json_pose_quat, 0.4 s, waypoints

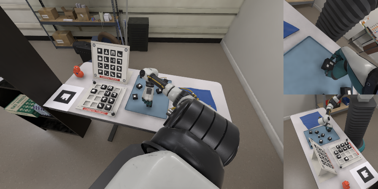R 294 -459 43, 0 0 -100, -47 88 0, 21, tips 15 21 124, 15 70 125, 7 43 72, -10 40 63, -21 40 57. Base. Head -50 51. Camera 43 -64 732, 40 -48 -78, -77 -64 0
{"arm": {"position": [0.294, -0.459, 0.043], "rotation": [0.002, -0.243, 0.970, 0.001], "gripper": 0.021, "thumb": [0.015, 0.021, 0.124], "index": [0.015, 0.070, 0.125], "middle": [0.007, 0.043, 0.072], "ring": [-0.010, 0.040, 0.063], "little": [-0.021, 0.040, 0.057]}, "base": [0.000, 0.000, 0.000], "head": [-0.874, 0.891]}

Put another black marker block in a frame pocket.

{"arm": {"position": [0.315, -0.441, 0.091], "rotation": [0.002, -0.192, 0.981, 0.000], "gripper": 0.006, "thumb": [0.016, 0.040, 0.119], "index": [0.017, 0.051, 0.120], "middle": [0.007, 0.043, 0.067], "ring": [-0.010, 0.040, 0.059], "little": [-0.021, 0.040, 0.053]}}
